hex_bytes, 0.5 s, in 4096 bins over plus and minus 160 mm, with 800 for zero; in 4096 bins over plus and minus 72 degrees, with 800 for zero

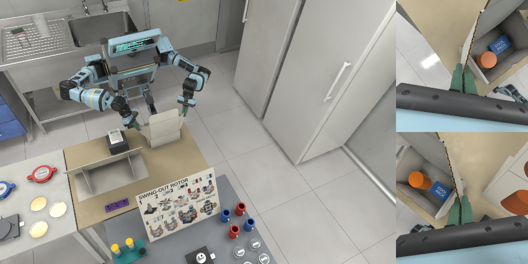R -308 1308 1061, 48 86 -17, -32 0 -95, 2. L -33 1305 1186, -18 89 -42, -92 0 38, 2. Base. Camera 1483, 4 78 62, 100 -5 0

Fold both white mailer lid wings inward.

8336C68246EB7FC9DEFFF82F93081F8F480260EFFF800800800
